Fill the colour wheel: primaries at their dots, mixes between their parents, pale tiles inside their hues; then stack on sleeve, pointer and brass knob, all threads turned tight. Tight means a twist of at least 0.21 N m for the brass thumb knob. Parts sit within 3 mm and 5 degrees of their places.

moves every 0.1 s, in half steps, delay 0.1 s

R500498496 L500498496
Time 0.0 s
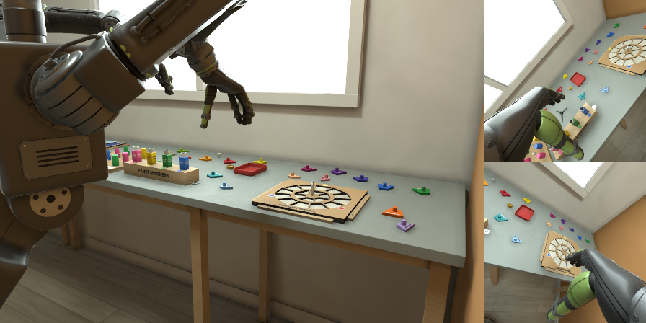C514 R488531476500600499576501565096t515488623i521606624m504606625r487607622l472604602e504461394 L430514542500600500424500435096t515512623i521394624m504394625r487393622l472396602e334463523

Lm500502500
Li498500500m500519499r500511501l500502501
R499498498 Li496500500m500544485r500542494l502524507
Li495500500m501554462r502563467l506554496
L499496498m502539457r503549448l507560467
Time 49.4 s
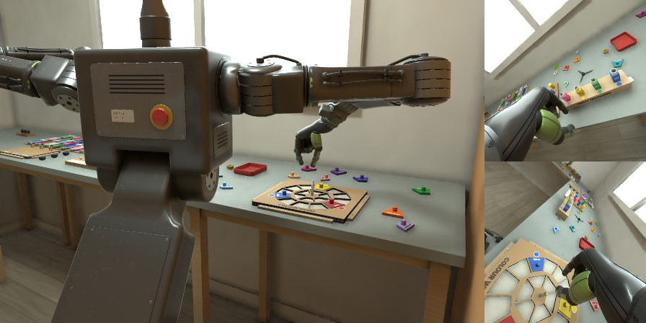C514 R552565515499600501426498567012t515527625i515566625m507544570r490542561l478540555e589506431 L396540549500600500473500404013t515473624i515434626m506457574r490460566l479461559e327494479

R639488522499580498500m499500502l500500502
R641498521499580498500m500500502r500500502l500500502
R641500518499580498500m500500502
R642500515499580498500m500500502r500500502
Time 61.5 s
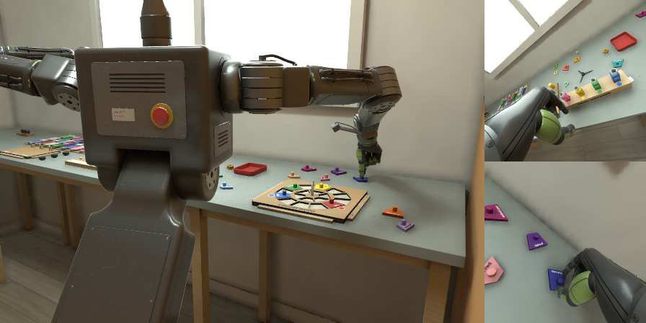C514 R607589561500600500547500588011t515528624i515565626m507543574r490541566l478539560e581510470 L396540549500600500473500404013t515473624i515434626m506457574r490460566l479461559e327493479

Rt500503500i501494500
Rt500503500i501494500
Rt500503500i501493499
Rt500499500i500498499
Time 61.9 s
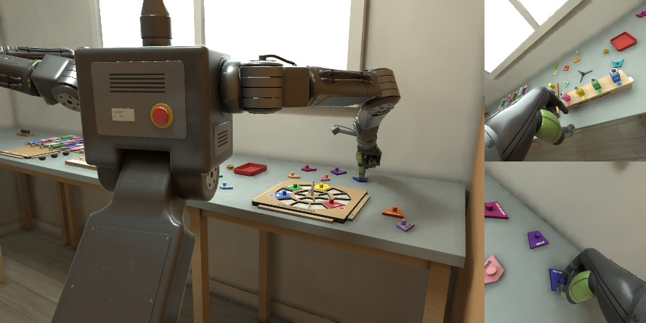C514 R607590561500600500547500588003t515532624i516558626m507543574r490541566l478539560e581511471 L396540549500600500473500404013t515473624i515434626m506457574r490460566l479461559e327493479

Rt500504499i501495498
Rt501509497i502491497m500500497r500500497l501500497
R501494497500498500500
R498472497m500500497r500500497
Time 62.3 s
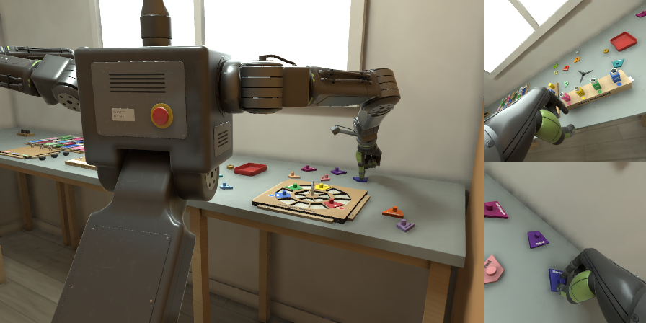C514 R607590561500600500547500588001t515533624i517555625m507543572r490541564l479539558e581511471 L396540549500600500473500404013t515473624i515434626m506457574r490460566l479461559e327493479

R493444492500494500500t500505499i500495498m500500497r500500497l501501497
R476416479502480499500t501504499i500496499m500500497
R457400463503464501500m500500497r500501498l500501498e525458429
R437394445503448501500
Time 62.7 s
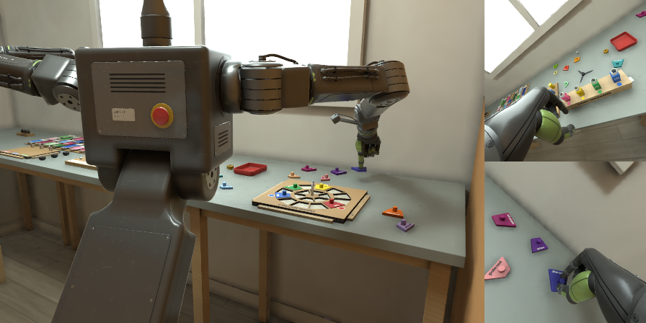C514 R604577558500600501538499593002t515533624i516556626m507544568r491541561l479540554e583507465 L396540549500600500472500404013t515473624i515434626m506457574r490460566l479461559e327493479

R422394432501434502500t500505499
R416396426501426502500t500506499i501494498r499500499
R415404427502424503500t501507498m500501499l500501499
R412424427502424503500t501508498i501492497m500501498r500501498
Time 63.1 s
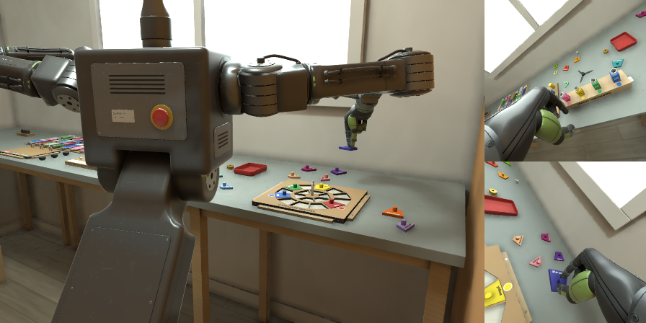C514 R588555544499600502490498600001t515533624i516556626m507544567r490541560l479540554e588502446 L396540549500600500473500404013t515473624i515434626m506457574r490460566l479461559e327494479

R412450427502424503500m500501498r500501498l500501498
R413476428502424503500m500500498r500501498
R413496428500424504500m500500498r500501498e500502484
R413520428499424505500t501509497
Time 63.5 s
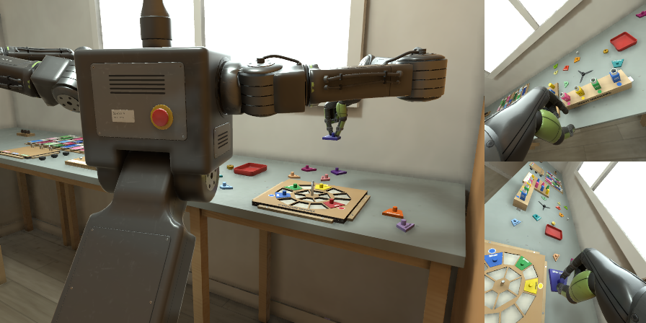C514 R569546528496600503439495579002t515533624i516555625m507545564r490542557l478541552e589503436 L396540549500600500473500404013t515473624i515434626m506457574r490460566l479461559e327494480

R414540430499426505500
R416564429498426504500
R416580429498426504500
R423586437499432505500
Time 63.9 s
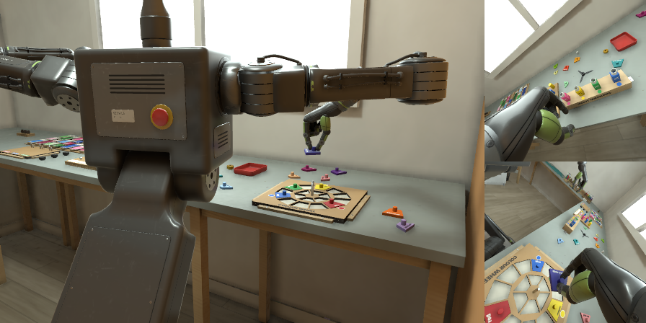C514 R551557513493600500407494535001t515534624i516556626m507545563r490543557l478541552e589505434 L396540549500600500473500404013t515473624i515434626m506457574r490460566l479461559e327494480

R431586443500440504500
R446582456499452503500e500512535
R459576466498464501500t501506499i501493498l500500499e499508538
R473558479498478501500t500507498i501492497
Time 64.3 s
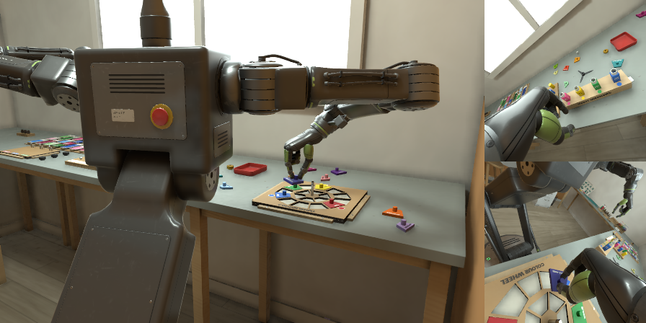C514 R537575502491600496401491495001t515534624i516556626m507545563r490543557l478541552e589509440 L396540549500600500473500404013t515473624i515434626m506457574r490460566l479461559e327493479

R486544488500488500500t501507498i501493498
R494524494t501506498i501494498l500500501
R499510498t501504499i501497499m500500502r500499501l501500502
Rm500499503r500499502l501499502
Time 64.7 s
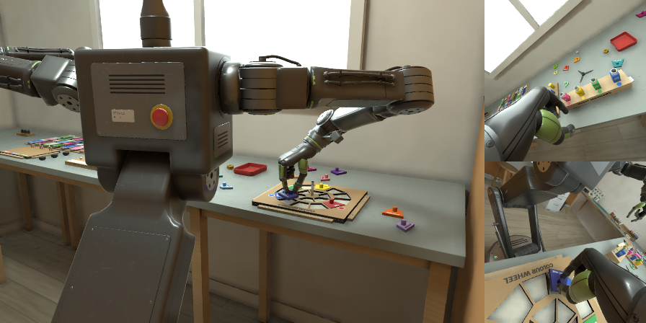C514 R534583499492600495401491487002t515533624i516556626m507545564r490543556l478541551e588511445 L396540549500600500473500404013t515473624i515434626m506457574r490460566l479461559e327494479

Rt500504499m500499503r500499503l501499502
Ri500496499
hold
hold
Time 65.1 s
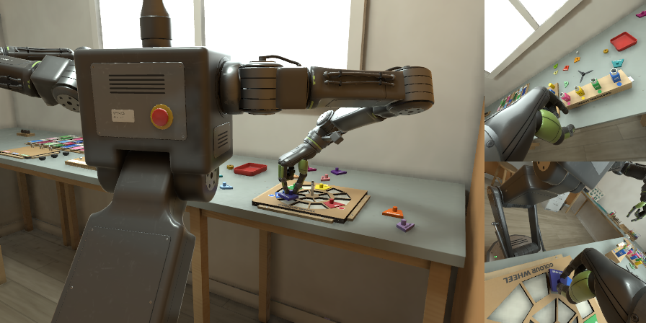C514 R534584499492600495401491487002t515533624i516556626m507544567r490542559l479540554e588511445 L396540549500600500473500404013t515473624i515434626m506457574r490460566l479461559e327494479

hold
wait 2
R498502501498498504500
R496506505495496508500
R496508505
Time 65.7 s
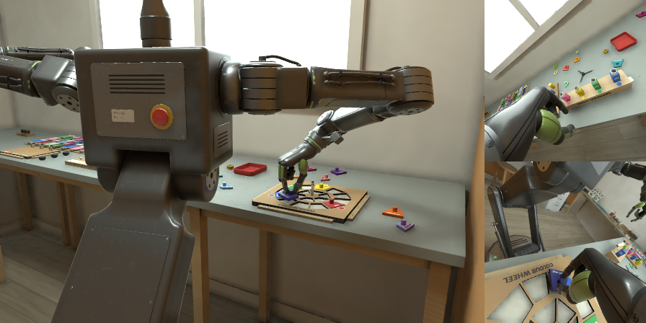C514 R534584500491599494401490486002t515533624i516556626m507544567r490542560l479540554e588511446 L396540549500600500473500404013t515473624i515434626m506457574r490460566l479461559e327494479

R499508503497500502500
R500506500498500501500
R500508500
R503506501
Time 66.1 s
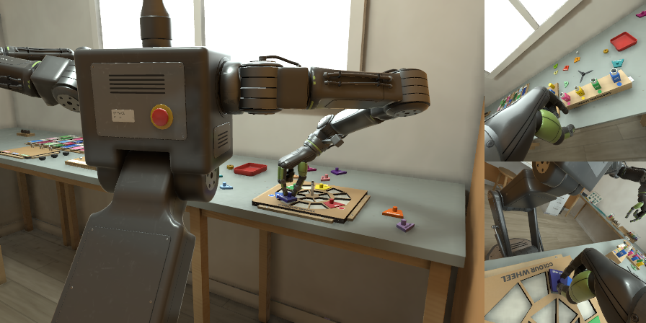C514 R533586500488599492402487485002t515533624i516556626m507544567r490542560l479540554e588512448 L396540549500600500473500404013t515473624i515434626m506457574r490460566l479461559e327494479

R505502501
R503500501503500493500
R496502498506500487500
R495504496507500489500
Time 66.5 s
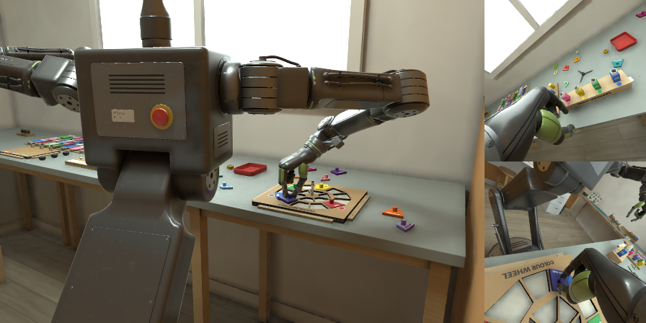C514 R534587501490599493402489485001t515533624i516556626m507544567r490542560l479540554e588512449 L396540549500600500473500404013t515473624i515434626m506457574r490460566l479461559e327494479

R498504497506500494500
R499502498
hold
hold
